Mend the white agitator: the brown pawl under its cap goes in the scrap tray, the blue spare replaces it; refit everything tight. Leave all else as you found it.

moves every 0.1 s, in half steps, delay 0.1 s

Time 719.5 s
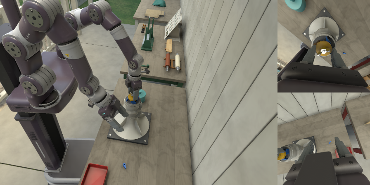C542 R500659374560579487478501403073e436550389 L508677438500600500524500403051e465571460

L498500501500584500460
L499498503500538500460
L498498501498508501483
hold
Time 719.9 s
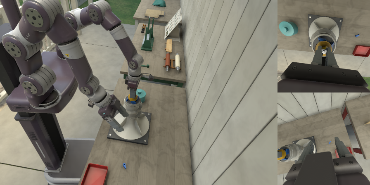C542 R500659374560579487478501402073e436550389 L508677438500600501475501403017e465571460

hold
L498498501500450500500
L498498501500400500500
L498498501499378498500
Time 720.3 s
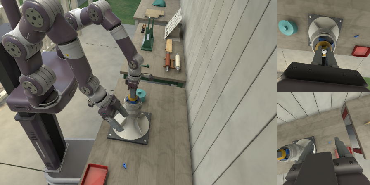C542 R500659374560579487478501403073e436550389 L508677438500600500498500400017e465571461

L498498501499376498500
L498498501500376500500
L498498501500378500500
L497498499500376500500
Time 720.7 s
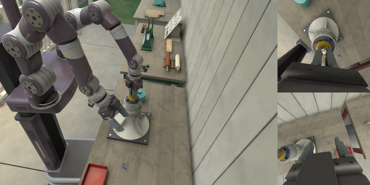C542 R500659374560579487478501403073e436550389 L508677438500600500577500436016e465571461

L497498499500376500500
L497498499500376500500
L497498499500374500500
L497498499499376498500
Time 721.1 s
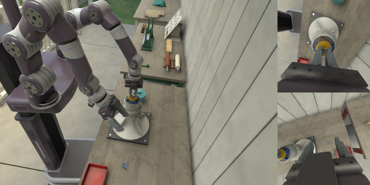C542 R500659375560579487478501403073e437550389 L508677438500600501598500520016e465571460

L500498500497378499500
L500498500497378499500
L500498500500376500500
Re498500501 L500498500500376500500e506496498
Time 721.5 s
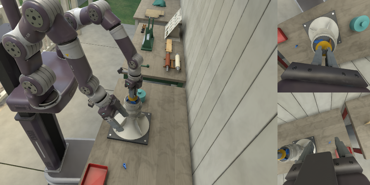C542 R500659374560579487478501403073e436550389 L508677438500600500546500589016e465571461

L500498500499376498500
L500498500499376498500
L500498500499376498500
L500498500499376498500
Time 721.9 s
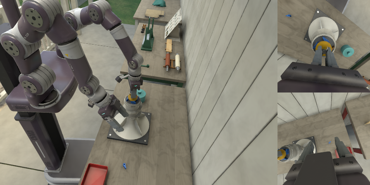C542 R500659374560579487478501403073e436550389 L508676438500600500459499591016e465570460

L500498500499376498500
L499498503499374498500
L499498503499374498500
L499498503499376498500
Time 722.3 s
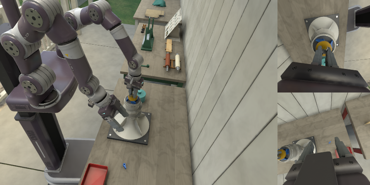C542 R500659374560579487478501403073e436550389 L508676438500600500403500524016e465570460

L499498503499378498500
L498498501500376500500
L498498501500382500500
L498498501500426500500
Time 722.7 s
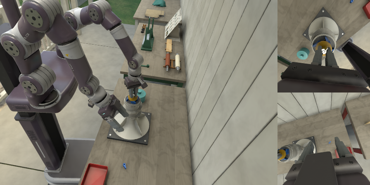C542 R500659374560579487478501403073e436550389 L508676438500600500420500440016e465570460

L498498501500472500500
hold
hold
L498498501500500500534
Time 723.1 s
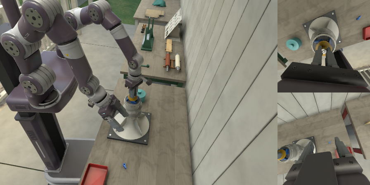C542 R500659374560579487478501402073e436550389 L508676438500600500435500424016e465570460

hold
hold
hold
L497498503500508500500
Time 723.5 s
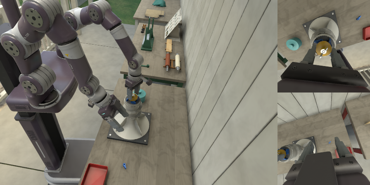C542 R500659374560579487478501403073e436550389 L508676438500600500435500424050e465570460

L497498503500550500500
L499498503500596500500
L498498501500618500500
L498498501500624500500
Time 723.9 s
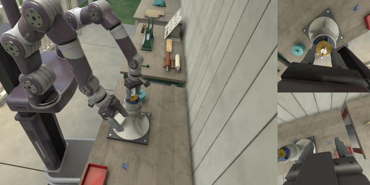C542 R500659374560579487478501403073e436550389 L509676438500600500409500460050e465570460

L498498501500626500500
L499500503500624500500
L497500503500622500500
L497498503500624500500
